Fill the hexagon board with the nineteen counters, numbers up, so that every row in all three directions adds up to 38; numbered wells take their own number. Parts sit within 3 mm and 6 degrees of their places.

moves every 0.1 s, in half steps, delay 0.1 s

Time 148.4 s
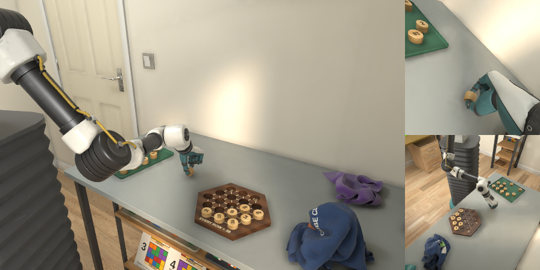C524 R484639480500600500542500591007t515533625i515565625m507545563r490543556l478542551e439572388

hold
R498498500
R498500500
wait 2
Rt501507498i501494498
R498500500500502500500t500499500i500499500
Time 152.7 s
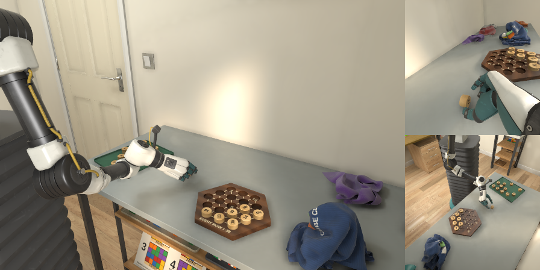C524 R482636476530571564591500458031t515516624i515579625m507544574r490540566l479539559e415584384

R502516520500506500500t500507499i500494499m500500499r500500499l500500499
R503514516500506500500t500498500i500502500m500500501r500500501l500500501
R501508512
R499504506
Rt500498500
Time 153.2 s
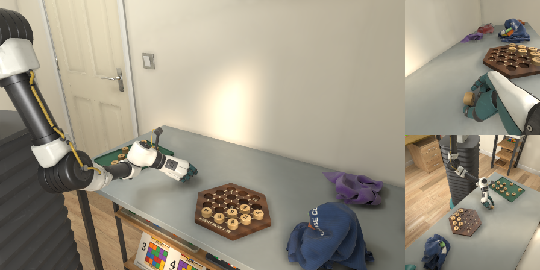C524 R483640480532571563589500454027t515518624i515576625m506544574r490540566l479539559e414585391

R498498502
Rt500499500
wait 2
Rt500505500i500496500
hold
Rt500505500i500496500
Rt500504500i500496500
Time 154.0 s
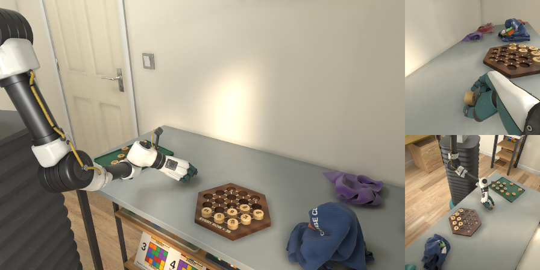C524 R483640480532571563589500454024t515520624i515574625m506544574r490540566l479539560e414585392

Rt500504500i500496500
Rt500504500i500496500
Rt500504500i500496500
Rt500504500i500496500
Rt500501500i500498500
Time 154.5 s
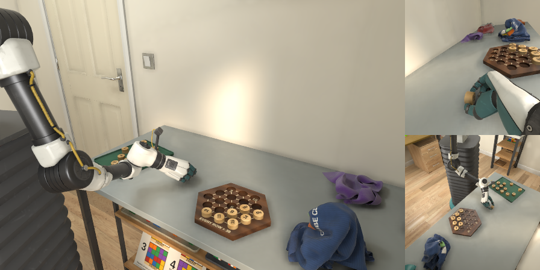C524 R483640480532571563589500454017t515525624i515570625m506544574r490540566l479539560e414585392

Rt500506498i500494498m500500499r500500498l500500499
Rt500511497i501489497m500500497r500500497l501500497
Rt501513497i502488497
Ri502488497m500500497r500500497
Rm500500497r500500497l501500498
Rm500500497l500500498
